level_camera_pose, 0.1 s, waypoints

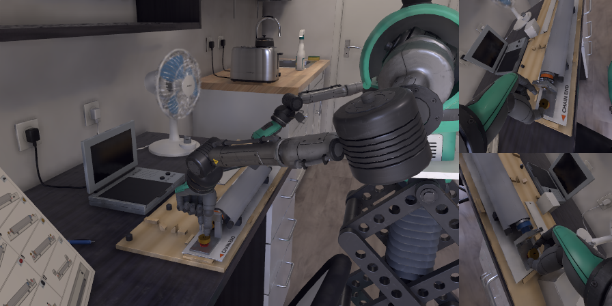R 118 467 1262, 2 100 2, -96 2 -28, 11, tips 15 28 124, 15 64 125, 7 45 63, -10 42 56, -22 42 51. L -58 436 772, 1 100 0, 32 -1 -95, 21, tips 15 -22 124, 15 -72 125, 7 -44 74, -10 -40 66, -21 -39 59. Base. Camera 511, 0 33 94, 100 0 0
R530617565502600502404502472011t500500500i500500500m500500500r500500500l500500500 L486609443501600500532499405021t500500500i500500500m500500500r500500500l500500500 B500500500

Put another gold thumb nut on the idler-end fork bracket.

R529617565503600502401502514000t501514496i502486496r501499502l501499500 Li500499500m500500499r500499499 B500501500
